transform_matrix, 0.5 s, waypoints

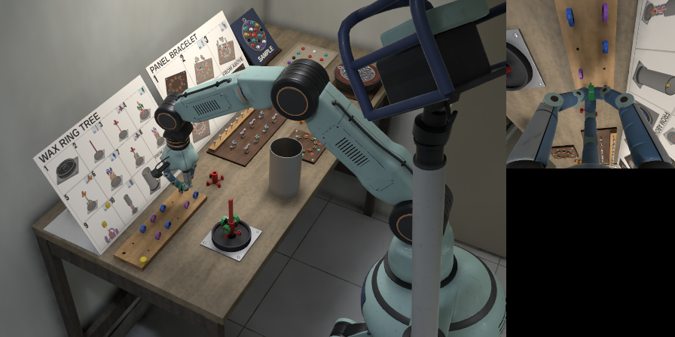R 576 -28 84, 1 -8 -100, 74 -67 6, 3, tips 0 -10 146, 9 4 147, -8 4 147. Base. Camera -63 1022 1186, 29 -70 -65, -92 -39 1
matrix: 0.671 0.742 0.008 0.576 0.740 -0.668 -0.079 -0.028 -0.054 0.059 -0.997 0.084; gripper: 0.003; thumb: 0.000 -0.010 0.146; index: 0.009 0.004 0.147; middle: -0.008 0.004 0.147
base: 0.000 0.000 0.000

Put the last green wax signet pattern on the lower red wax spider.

matrix: 0.971 0.238 0.012 0.406 0.238 -0.971 -0.031 -0.040 0.004 0.033 -0.999 0.130; gripper: 0.000; index: 0.007 0.004 0.146; middle: -0.006 0.004 0.146
